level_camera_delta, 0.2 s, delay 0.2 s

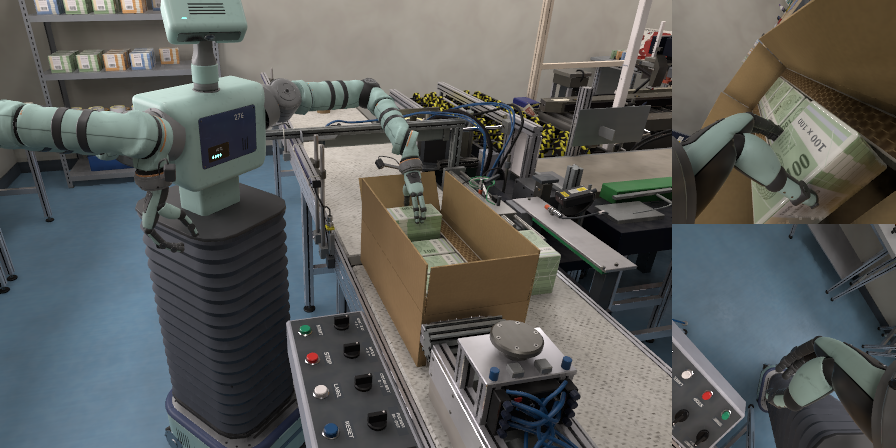R -279 445 805, 61 76 20, -73 65 -23, 24, tips 12 21 104, 18 58 105, 3 58 105. L 213 601 1234, 5 100 -5, -24 6 97, 78, tips 13 9 104, 18 -81 106, 4 -81 106. Base. Camera 780, 0 46 89, 100 0 0

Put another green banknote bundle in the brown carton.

R499500500500500500499t500500500m501500500 L499542499500500500485t501464502i499525500m500515499 B500500500
